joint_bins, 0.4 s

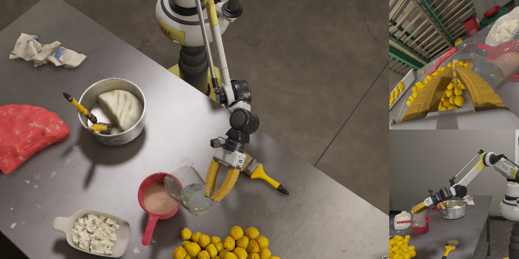R joints -53 62 122 -51 47 -91, 693 625 230, 87 19 -46, -1 -91 -40, 8. Torso joints 209. Camera 1052 842 1480, -37 -29 -88, -62 78 0

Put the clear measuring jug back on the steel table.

104 126 153 100 186 125 5 128
